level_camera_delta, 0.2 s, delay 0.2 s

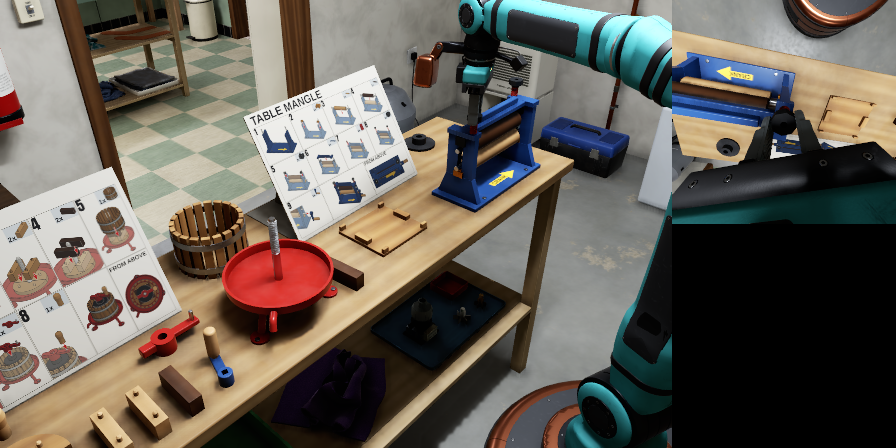R 284 539 1232, 0 100 1, -37 1 -93, 31. Base. Camera 765, -2 55 84, 100 4 0

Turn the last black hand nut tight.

R500500499500616501470 B500500500
